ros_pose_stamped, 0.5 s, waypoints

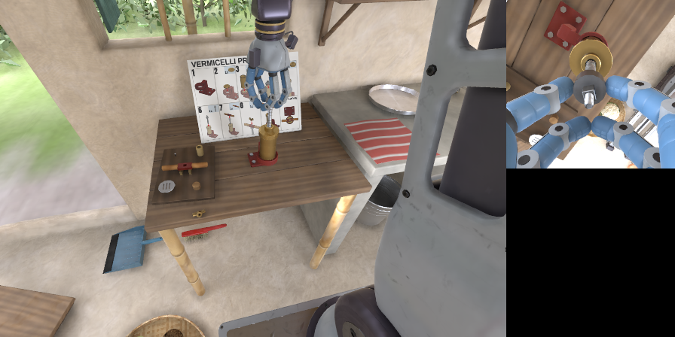R 800 32 281, 1 0 -100, -83 -55 -1, 24, tips 19 -20 147, 18 20 147, -18 8 143, -18 -7 143. Camera 309 173 568, 68 -15 -72, -21 -98 0
pose: {position: {x: 0.7995, y: 0.0319, z: 0.2813}, orientation: {x: -0.882, y: 0.472, z: -0.007, w: 0.003}}
gripper: {position: 0.0241}
thumb: {thumb_x: 0.0188, thumb_y: -0.0204, thumb_z: 0.1469}
index: {index_x: 0.0184, index_y: 0.0197, index_z: 0.1470}
middle: {middle_x: -0.0184, middle_y: 0.0076, middle_z: 0.1430}
ring: {ring_x: -0.0184, ring_y: -0.0075, ring_z: 0.1432}

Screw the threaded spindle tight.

pose: {position: {x: 0.7921, y: 0.0137, z: 0.2813}, orientation: {x: -0.997, y: -0.078, z: -0.007, w: 0.002}}
gripper: {position: 0.0316}
thumb: {thumb_x: 0.0188, thumb_y: -0.0242, thumb_z: 0.1469}
index: {index_x: 0.0184, index_y: 0.0228, index_z: 0.1470}
middle: {middle_x: -0.0184, middle_y: 0.0150, middle_z: 0.1440}
ring: {ring_x: -0.0184, ring_y: -0.0149, ring_z: 0.1442}
